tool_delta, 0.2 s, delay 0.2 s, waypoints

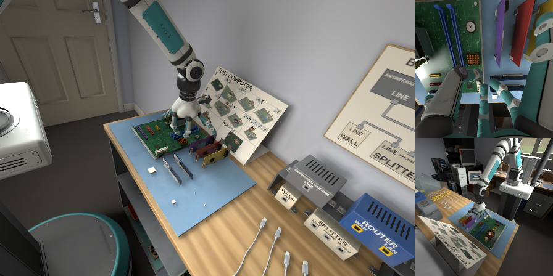R -13 468 606, 1 100 0, -30 0 -95, 22, tips 0 -18 146, 112 -36 130, 11 16 147, -11 15 147, -110 -36 132. Base. Camera 581, 11 62 77, 99 -17 0

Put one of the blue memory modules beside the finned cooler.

R534580523498499557493t500505499i501500500m497495499r503496499l497499498 B500500500
